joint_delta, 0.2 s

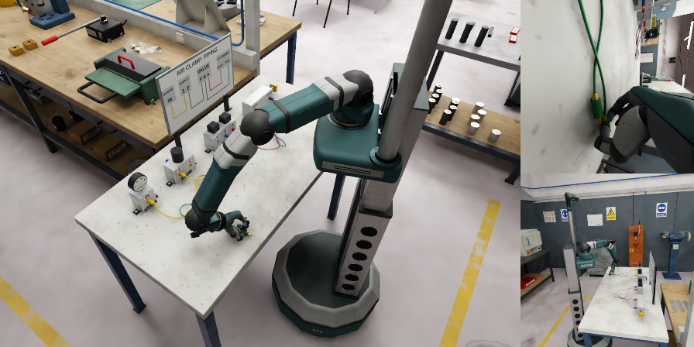R joints -44 86 61 83 124, 338 293 5, -64 8 -76, -8 -100 -4, 2, tips 18 33 106, 19 58 108, 6 43 68. Torso joints 839. Base. Camera 106 1005 1105, 17 -67 -72, -97 -24 0

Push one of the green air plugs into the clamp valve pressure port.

R533413617436417498t500507496i501492495m500500497 B500500500
